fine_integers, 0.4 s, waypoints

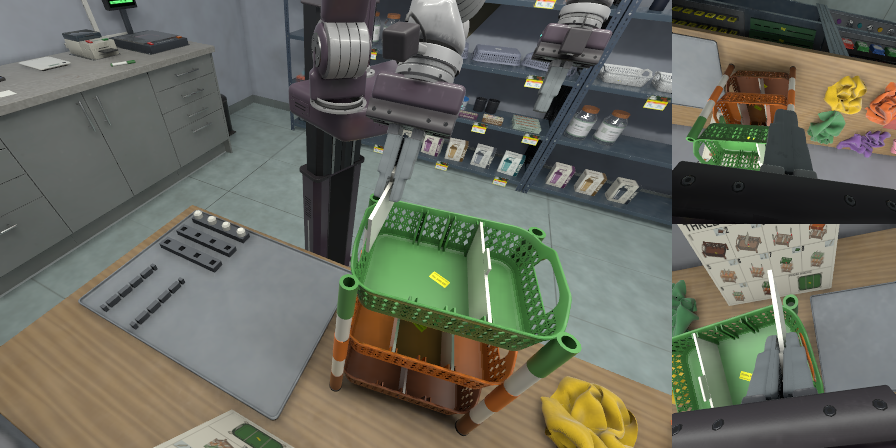R 399 -417 467, 20 -47 -86, -92 -40 0, 8. L 416 -2 480, 13 -34 -93, 93 37 0, 0. Base. Camera 567 -671 680, -52 51 -68, 67 74 5
39858,-41727,46681,23257,-15238,6299,758,41579,-193,48020,15884,23331,-3025,0,0,0,0

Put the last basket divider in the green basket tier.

45293,-39039,43336,24443,-13816,6676,0,41691,-183,47978,15998,23231,-3031,0,-1,-31,12
